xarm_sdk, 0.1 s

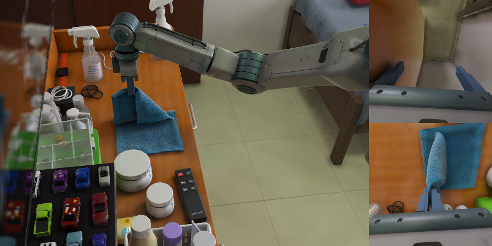R 596 -633 918, 0 -3 -100, -1 100 -3, 4. L 599 239 817, 0 0 -100, 0 100 0, 110. Camera 577 367 1697, -10 -73 -68, -99 14 1
right.set_servo_cartesian([595.9, -633.4, 918.2, -178.4, -0.3, -179.5])
right.set_gripper_position(34)
left.set_servo_cartesian([599.5, 239.4, 816.6, 179.9, -0.1, -180.0])
left.set_gripper_position(850)

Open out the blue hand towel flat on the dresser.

right.set_servo_cartesian([596.3, -698.3, 914.9, -174.4, 0.1, -179.5])
right.set_gripper_position(0)
left.set_servo_cartesian([599.5, 239.5, 816.6, 179.9, -0.1, -180.0])
